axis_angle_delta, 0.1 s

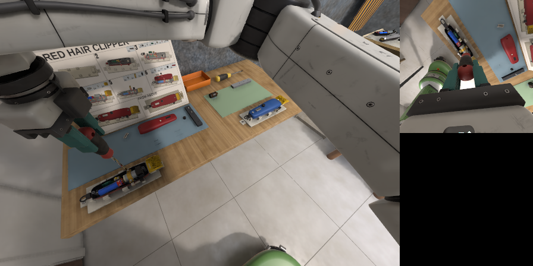R 748 289 1067, 0 1 -100, 92 -40 0, 31. Base. Head -28 54. Camera 506 161 1303, 51 -27 -81, -47 -88 0

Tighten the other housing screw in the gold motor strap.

position: 0.0 0.0 -0.5; rotation: -0.85 0.51 0.07 0.4; gripper: 2.1
base: 0.0 0.0 0.0
